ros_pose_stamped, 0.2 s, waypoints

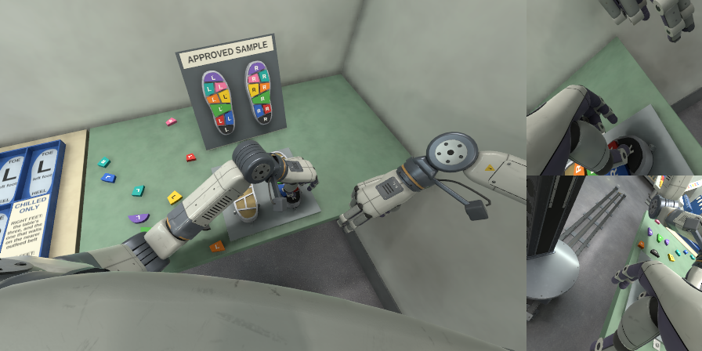R 363 -187 107, 0 1 -100, -49 87 1, 86, tips 15 -4 124, 24 98 126, 6 98 126, -10 40 66, -22 39 60. L 445 -39 54, 7 -12 -99, -48 87 -14, 21, tips 15 -22 123, 15 -72 125, 6 -44 74, -10 -40 66, -21 -39 60. Base. Head 10 57. Camera 114 13 626, 53 9 -84, 17 -99 0
right_pose: {position: {x: 0.3626, y: -0.1871, z: 0.1071}, orientation: {x: -0.253, y: 0.968, z: 0.003, w: 0.001}}
right_gripper: {position: 0.0864}
right_thumb: {thumb_x: 0.0155, thumb_y: -0.0037, thumb_z: 0.1243}
right_index: {index_x: 0.0236, index_y: 0.0976, index_z: 0.1256}
right_middle: {middle_x: 0.0063, middle_y: 0.0978, middle_z: 0.1255}
right_ring: {ring_x: -0.0100, ring_y: 0.0405, ring_z: 0.0658}
right_little: {little_x: -0.0216, little_y: 0.0387, little_z: 0.0598}
left_pose: {position: {x: 0.4452, y: -0.0390, z: 0.0543}, orientation: {x: -0.249, y: 0.966, z: -0.069, w: 0.020}}
left_gripper: {position: 0.0205}
left_thumb: {thumb_x: 0.0150, thumb_y: -0.0225, thumb_z: 0.1232}
left_index: {index_x: 0.0150, index_y: -0.0722, index_z: 0.1250}
left_middle: {middle_x: 0.0064, middle_y: -0.0438, middle_z: 0.0738}
left_ring: {ring_x: -0.0099, ring_y: -0.0400, ring_z: 0.0657}
left_little: {little_x: -0.0214, little_y: -0.0392, little_z: 0.0598}
base: {forward: 0.0000, left: 0.0000, turn_left: 0.000}
head: {pan: 0.172, tilt: 1.001}

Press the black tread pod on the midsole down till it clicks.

right_pose: {position: {x: 0.3652, y: -0.1879, z: 0.1065}, orientation: {x: -0.253, y: 0.968, z: 0.004, w: 0.000}}
right_gripper: {position: 0.0866}
right_thumb: {thumb_x: 0.0155, thumb_y: -0.0042, thumb_z: 0.1243}
right_index: {index_x: 0.0235, index_y: 0.0978, index_z: 0.1256}
right_middle: {middle_x: 0.0063, middle_y: 0.0985, middle_z: 0.1254}
right_ring: {ring_x: -0.0100, ring_y: 0.0405, ring_z: 0.0659}
right_little: {little_x: -0.0214, little_y: 0.0391, little_z: 0.0595}
left_pose: {position: {x: 0.4453, y: -0.0401, z: 0.0438}, orientation: {x: -0.249, y: 0.966, z: -0.072, w: 0.017}}
left_gripper: {position: 0.0221}
left_thumb: {thumb_x: 0.0153, thumb_y: -0.0209, thumb_z: 0.1246}
left_index: {index_x: 0.0149, index_y: -0.0719, index_z: 0.1252}
left_middle: {middle_x: 0.0064, middle_y: -0.0439, middle_z: 0.0739}
left_little: {little_x: -0.0208, little_y: -0.0391, little_z: 0.0595}
